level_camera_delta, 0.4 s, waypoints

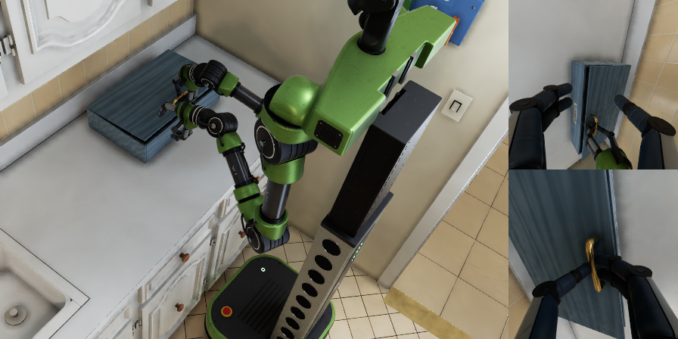R -56 1376 1452, -23 95 19, 73 30 -62, 5, tips 0 -10 143, 12 10 145, -12 12 146. L -79 1286 1217, -52 79 33, -66 -62 43, 60, tips 0 39 146, 12 -38 146, -12 -38 146. Base. Camera 1539, 12 77 63, 99 -15 0

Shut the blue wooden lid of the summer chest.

R502506498500500500495t500511496i500490496m500489496 L500500500500500500499t500500500i500500500m500500500 B500500500
